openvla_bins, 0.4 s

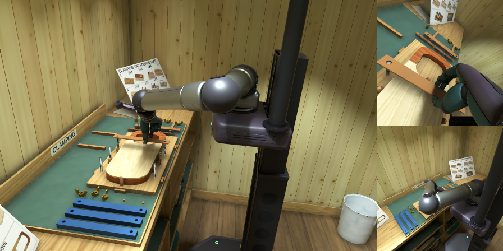R -171 53 1196, -8 90 42, 16 -40 90, 22, tips 15 28 124, 23 65 125, 6 65 125, -10 42 58, -21 41 52. Base. Camera 647, 5 -91 -41

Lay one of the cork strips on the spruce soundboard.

128 130 128 128 128 128 18 128 126 129 129 129 128 128 129 129 128 128 128 127 129 127 128 128 128
